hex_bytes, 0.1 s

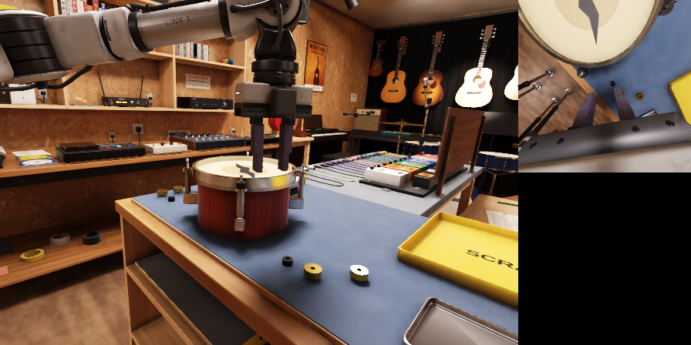R 23 91 437, 1 100 0, 93 -1 36, 34. Base. Camera 263, 1 24 97, 100 -5 0

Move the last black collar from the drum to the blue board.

86E76E80C7F77F592AB1C800800800
